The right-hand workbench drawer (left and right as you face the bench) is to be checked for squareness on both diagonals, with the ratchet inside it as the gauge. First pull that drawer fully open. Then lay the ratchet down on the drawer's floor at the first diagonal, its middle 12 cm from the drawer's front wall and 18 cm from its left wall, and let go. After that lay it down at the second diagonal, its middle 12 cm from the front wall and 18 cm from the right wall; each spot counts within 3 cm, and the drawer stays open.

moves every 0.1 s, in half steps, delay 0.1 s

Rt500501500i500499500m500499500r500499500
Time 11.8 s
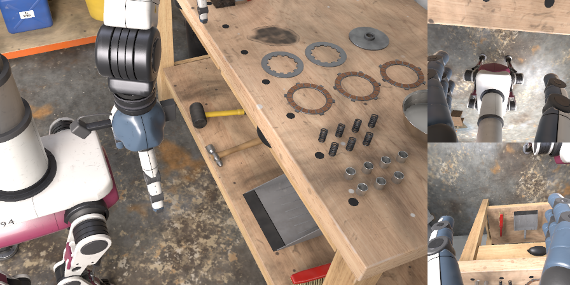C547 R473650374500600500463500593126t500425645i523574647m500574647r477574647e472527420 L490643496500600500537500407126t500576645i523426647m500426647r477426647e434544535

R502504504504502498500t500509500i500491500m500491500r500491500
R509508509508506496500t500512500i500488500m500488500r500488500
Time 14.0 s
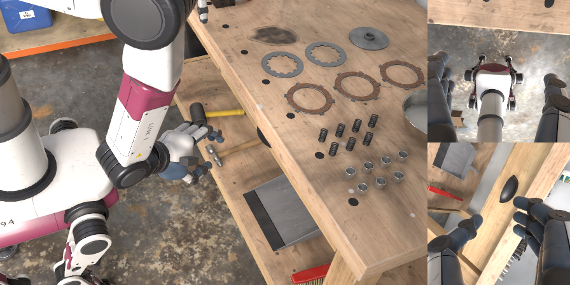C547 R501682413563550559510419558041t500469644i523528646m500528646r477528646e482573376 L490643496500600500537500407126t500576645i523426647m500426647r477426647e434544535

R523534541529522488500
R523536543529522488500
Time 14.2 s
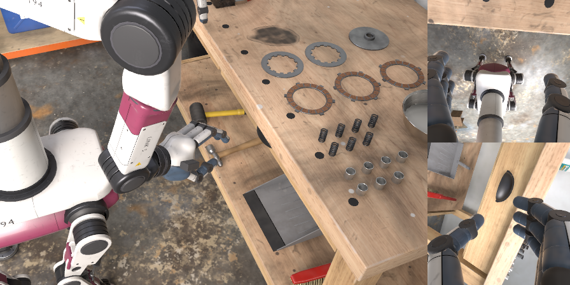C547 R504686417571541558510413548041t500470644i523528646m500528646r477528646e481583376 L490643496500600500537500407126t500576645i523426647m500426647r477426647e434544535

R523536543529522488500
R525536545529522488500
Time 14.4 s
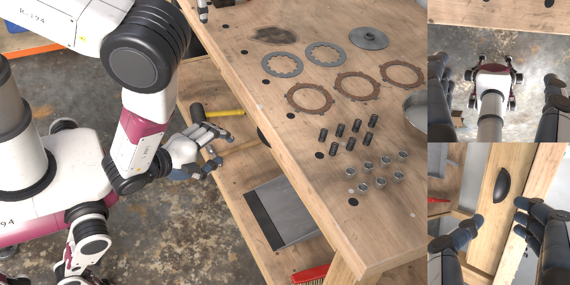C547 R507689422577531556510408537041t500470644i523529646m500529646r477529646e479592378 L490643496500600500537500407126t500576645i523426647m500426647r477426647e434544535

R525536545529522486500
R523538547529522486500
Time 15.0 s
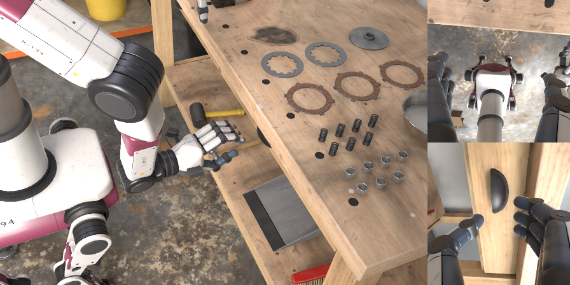C547 R515700434591504541502400506041t500470644i523529646m500529646r477529646e468618390 L490643496500600500537500407126t500576645i523426647m500426647r477426647e434544535

R505512518510508495500
hold
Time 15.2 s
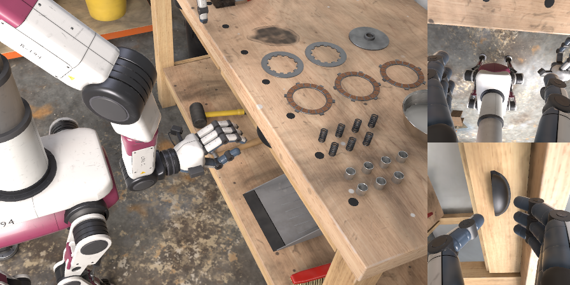C547 R516701436593500538500400501041t500470644i523529646m500529646r477529646e464623394 L490643496500600500537500407126t500576645i523426647m500426647r477426647e434544535

hold
hold
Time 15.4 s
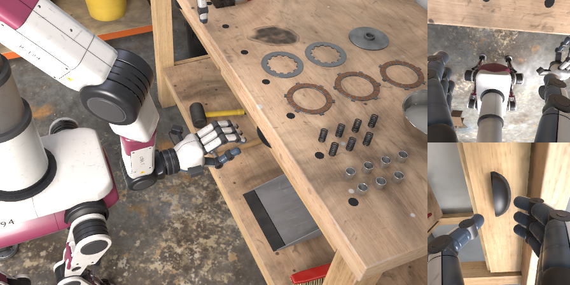C547 R516701437593499537499400500041t500470644i523529646m500529646r477529646e463625395 L490643496500600500537500407126t500576645i523426647m500426647r477426647e434544535

R502500502
R512500507
R525502513500500502500
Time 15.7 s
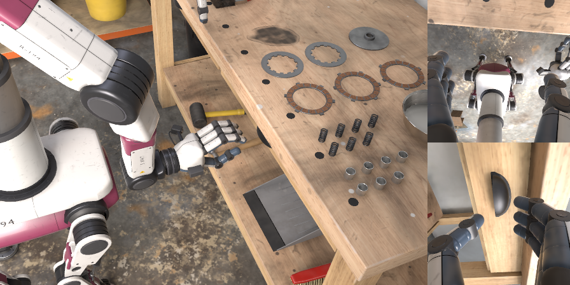C547 R516702437593500537500400500041t500470644i523529646m500529646r477529646e463625395 L490643496500600500537500407126t500576645i523426647m500426647r477426647e434544535

R537502518
R543502521
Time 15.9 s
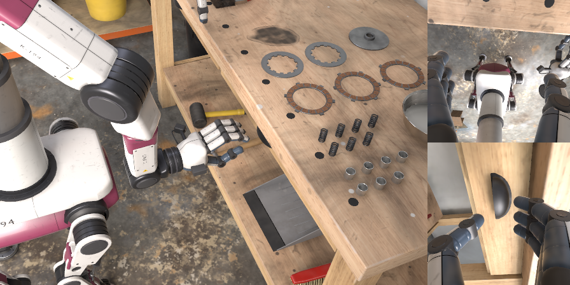C547 R519702438593500537500400500041t500470644i523529646m500529646r477529646e463625396 L490643496500600500537500407126t500576645i523426647m500426647r477426647e434544535

R539502522t500503500i500498500m500498500r500498500
R533502516t500499500i500501500m500501500r500501500
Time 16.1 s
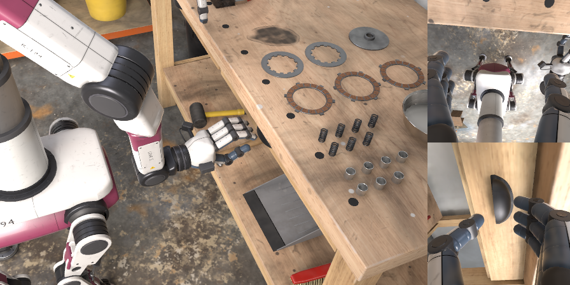C547 R524702440593500537500400500041t500470644i523529646m500529646r477529646e463625399 L490643496500600500537500407126t500576645i523426647m500426647r477426647e434544535

R529500514t500503500i500498500m500498500r500498500
R527500512t500500501i500499500m500499500r500499500
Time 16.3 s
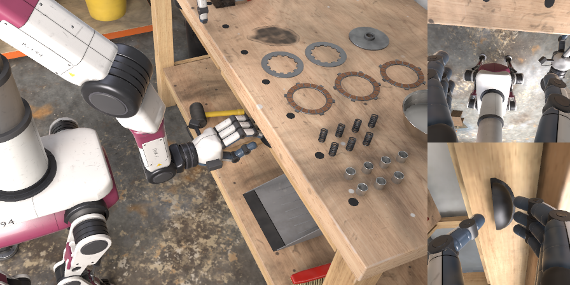C547 R527702442593500537500400500040t500471644i523528646m500528646r477528646e462626401 L490643496500600500537500407126t500576645i523426647m500426647r477426647e434544535

R527500510i500499500m500499500r500499500
R529502510t500503500i500501500m500500501r500500501
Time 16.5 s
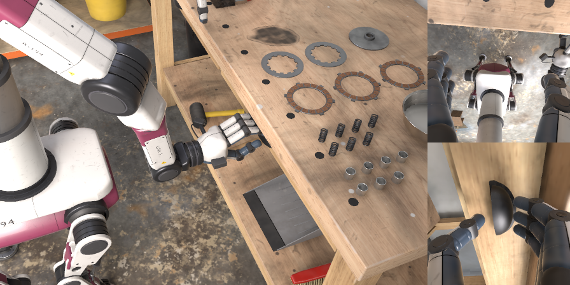C547 R529702443593500537500400500040t500471645i523529646m500529646r477529646e461626402 L489643496500600500537500407126t500576645i523426647m500426647r477426647e434544535

R521506509t500505500m500499500r500499500
Rt500505500m500501500r500501500
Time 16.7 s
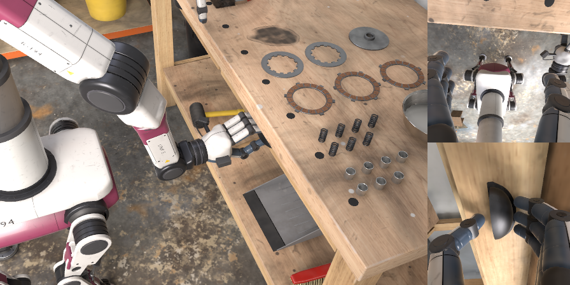C547 R533702445593500537500400500040t500471645i523529646m500529647r477529647e461627403 L490643496500600500537500407126t500576645i523426647m500426647r477426647e434544535

Rt500505500
Rt500505500
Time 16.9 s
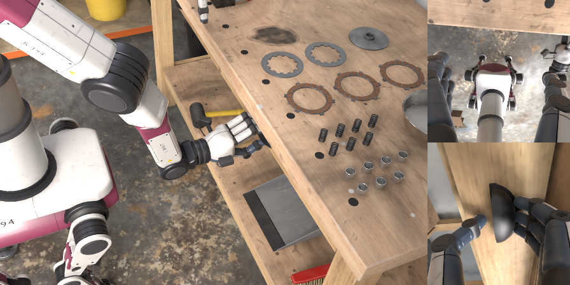C547 R533702445593500537500400500037t500474645i523529646m500529647r477529647e460627404 L490643496500600500537500407126t500576645i523426647m500426647r477426647e434544535

Rt500505500
Rt500505500
